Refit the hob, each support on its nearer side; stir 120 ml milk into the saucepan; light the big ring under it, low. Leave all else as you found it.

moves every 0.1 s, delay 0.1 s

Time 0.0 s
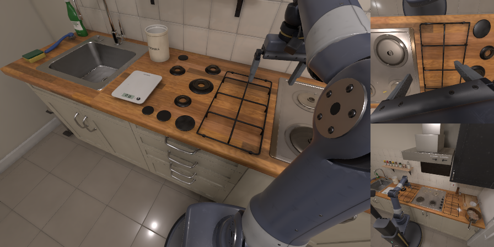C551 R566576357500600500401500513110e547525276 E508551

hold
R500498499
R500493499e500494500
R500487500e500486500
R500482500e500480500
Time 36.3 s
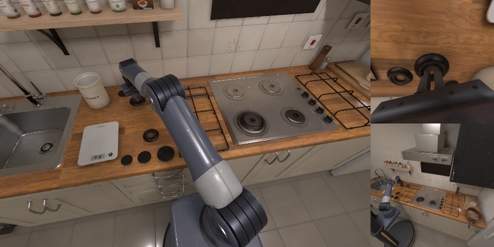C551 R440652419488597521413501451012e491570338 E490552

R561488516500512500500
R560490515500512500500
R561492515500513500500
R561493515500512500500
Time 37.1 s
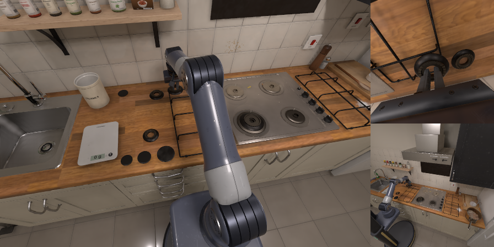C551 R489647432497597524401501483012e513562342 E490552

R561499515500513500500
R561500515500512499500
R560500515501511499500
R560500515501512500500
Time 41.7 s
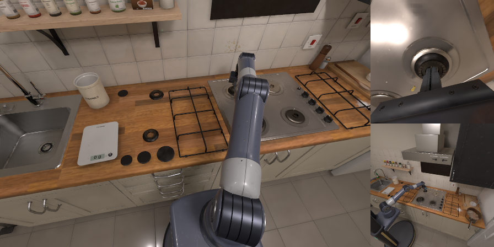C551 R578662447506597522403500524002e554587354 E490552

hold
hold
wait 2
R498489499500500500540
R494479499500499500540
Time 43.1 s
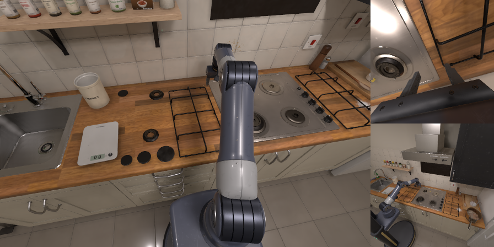C551 R534648444496597525402501482073e535569349 E490552

R439497494500483501533
R440498494500483500500
R439499494501483500500
R441499494501483501500
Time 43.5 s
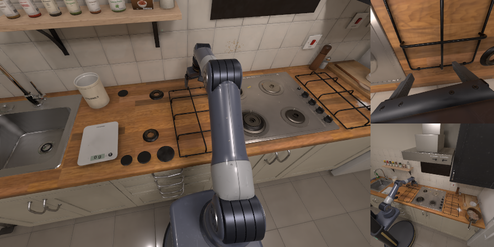C551 R508648442490597524410501457106e523568348 E490552

R439500494500482501500
R441501494500483501500
R440501494501483501500
R441501494501484501500
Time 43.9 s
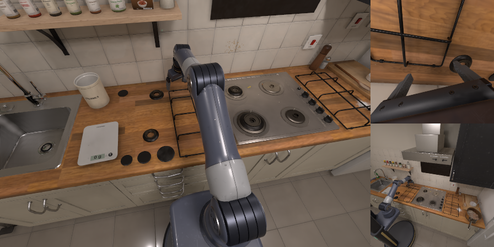C551 R481648440483596520424500435106e512573348 E490552

R443503494500484501500
R452503494500486501500
R464503495501490501500
R477501496501493501500
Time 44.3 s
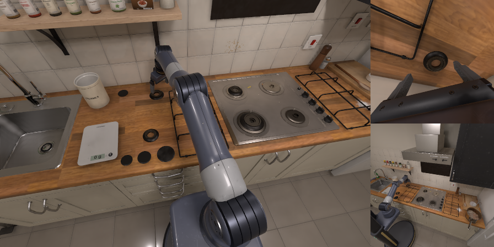C551 R459650438478596517439500420106e502583350 E490552

R490500498
hold
R501499499500500500500
hold
hold
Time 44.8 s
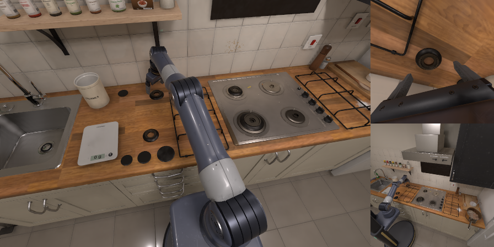C551 R456650437477596516442500419106e501585350 E490552

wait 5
R502498500
hold
hold
hold
R500508503501500502500
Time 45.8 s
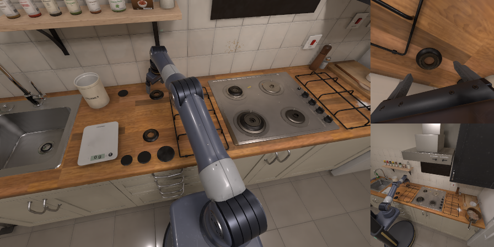C551 R456650437477596516442500419106e501585350 E490552

R499516507502501504500
R499519509503501504500
R499517508503500503500
R499515504502500502500
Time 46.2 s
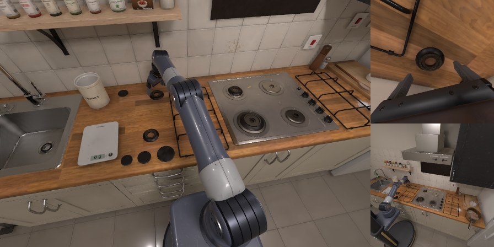C551 R455657441473594519441500419106e501590352 E490552

R500513501
R501512499
R501511499
R501506499
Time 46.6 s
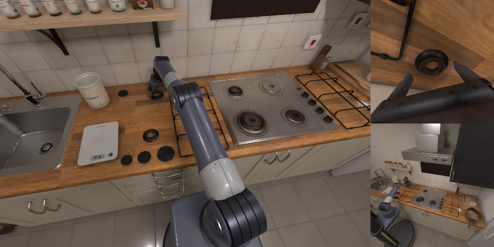C551 R455663442472594520441500419106e501592352 E490552

R501502499
hold
R501499499500500500470
hold
hold
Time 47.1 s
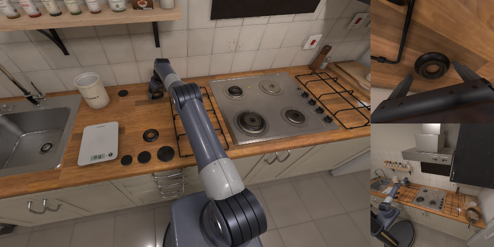C551 R455664442472594520441500419106e501592352 E490552

hold
hold
hold
hold
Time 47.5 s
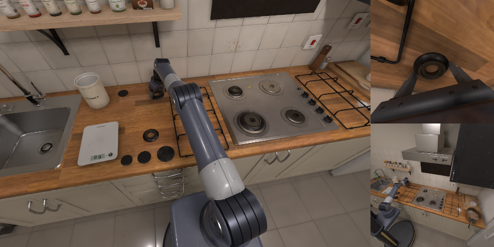C551 R455664442472594520441500419081e501592353 E490552

hold
R501503499500500500497
hold
R501503499500500500496
hold
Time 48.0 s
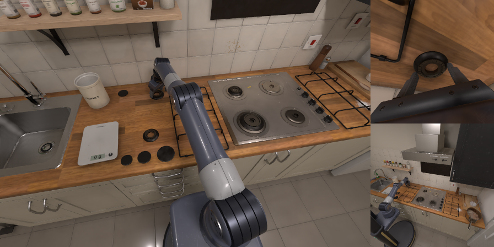C551 R455663442472594521441500419075e501592353 E490552

hold
hold
hold
R501499499500500500503
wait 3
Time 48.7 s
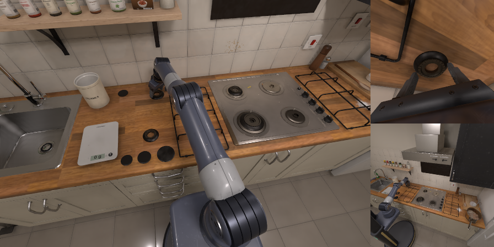C551 R455663442472594521441500419077e501592352 E490552

hold
R501499499500500500529
hold
hold
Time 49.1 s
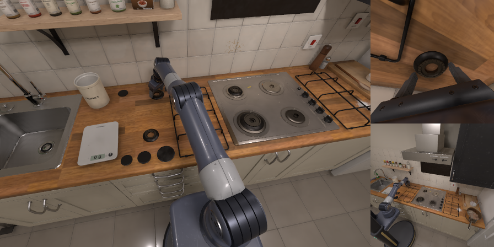C551 R455663442472594521441500419090e501592352 E490552

hold
hold
hold
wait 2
R501494499
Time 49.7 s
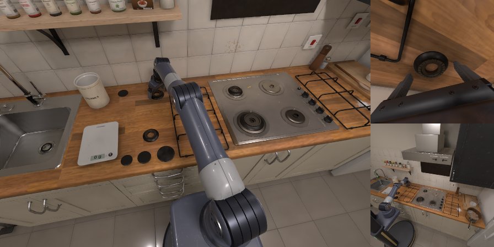C551 R455663442472594521441500419106e501592352 E490552

R501487498499500499500
R502478497
R503474497
R503476497
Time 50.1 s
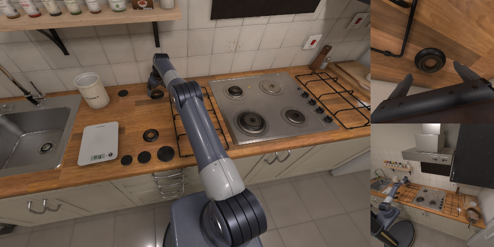C551 R456655441473594520441500419106e502588351 E490552

R503483498
R502490499
hold
hold
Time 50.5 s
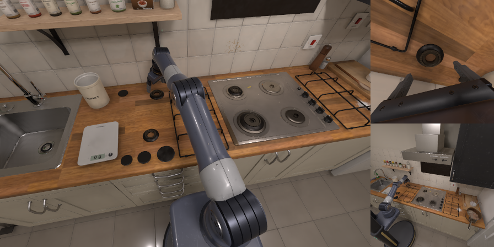C551 R456651441473594520441500419106e502586351 E490552

hold
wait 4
R500508500
R499517501
R499519501
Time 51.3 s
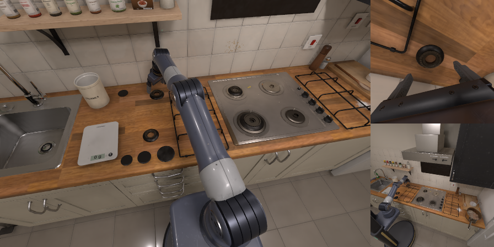C551 R456655441473594520441500419106e502588351 E490552

R499517500
R500516500
R501514500
R501512499
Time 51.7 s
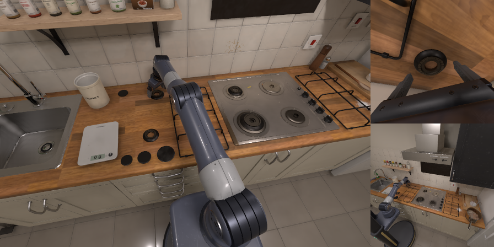C551 R455662442473594520441500419106e501592352 E490552

R501510499
R501506499
hold
R501500499500499500470
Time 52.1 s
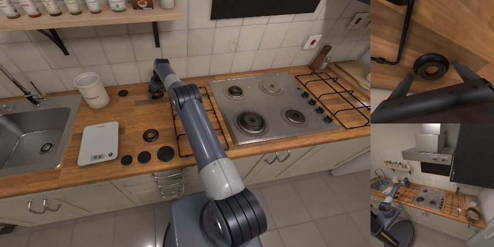C551 R455665442473594520441500419106e501593353 E490552

hold
hold
R500500498500500501500
hold
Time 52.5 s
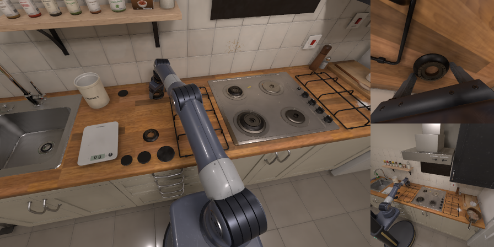C551 R455665442473594520442500419088e501594353 E490552

hold
R501500499
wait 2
R501489499
R502477499500501500500
R510467501500506500500
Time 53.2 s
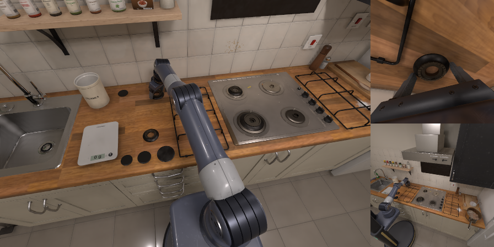C551 R455663441472594520442500419087e501591352 E490552

R519464503500511500500
R531467505500515500500
R540474506500518500500
R551484508500520500500
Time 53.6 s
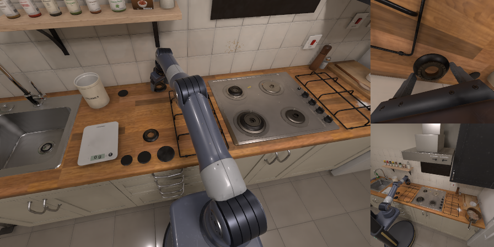C551 R465649443477594524428500431087e507579350 E490552

R558491508500520500500
R563496508500520500500
R561498507500520500500
R562500508500520499500
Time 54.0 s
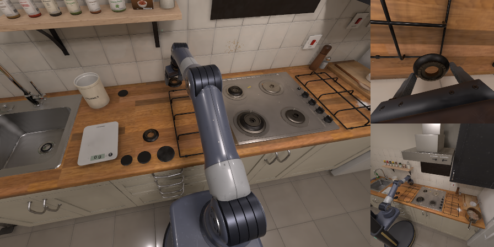C551 R490646447484594530410499456087e517572349 E490552

R563501508500520499500
R561501507501519500500
R561501507501519500500
R561501507500519500500
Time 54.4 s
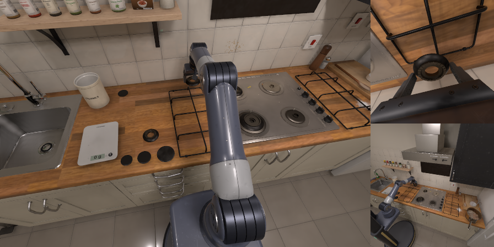C551 R518647451495594534401500485087e528571350 E490552

R560502507500519500500
R556502505500518500500
R551502504500516499500
R537501504500512499500
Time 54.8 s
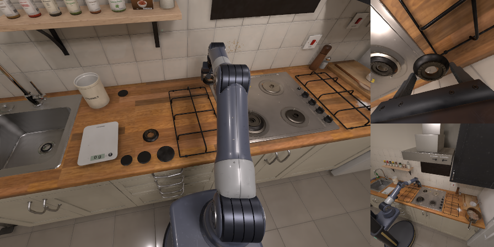C551 R543648454504594534401500513087e537576352 E490552

R524501502500508500500
R512499500500504500500
hold
R500499499
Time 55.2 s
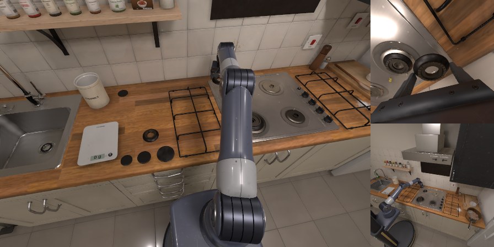C551 R552648455508594533403500523087e540578353 E490552

hold
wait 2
R499499499
hold
R499499499
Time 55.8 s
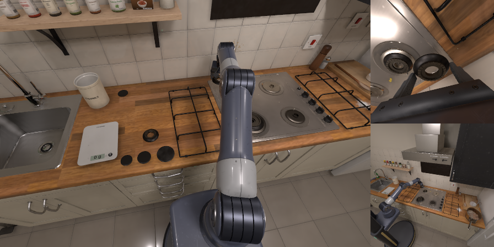C551 R552648455508594533403500523087e540579353 E490552

hold
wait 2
B500497500
B500488500
B500475500
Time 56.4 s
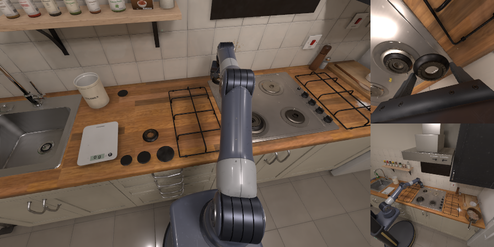C551 R552648455508594533403500523087e541578354 E490552

B500463500
B500453500
B500446500
B500440500
